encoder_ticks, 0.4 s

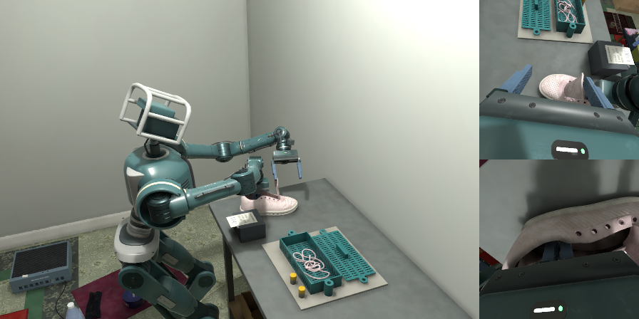R joints 94 -13 -107 66 -79 75 -11, 429 138 34, 1 0 -100, 100 -3 1, 6. L joints 64 29 -38 67 -83 93 -61, 571 133 162, -2 -75 -66, -100 2 1, 100. Torso joints 305. Base. Camera 205 -1525 1133, 8 88 -46, 99 -11 -4
3117,1899,827,2803,1146,2903,1924,6,2779,2377,1615,2809,1103,3101,1358,100,305,0,0,2048

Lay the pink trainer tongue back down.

3143,1902,834,2832,1152,2923,1947,6,2780,2378,1616,2811,1104,3101,1360,100,305,0,0,2048
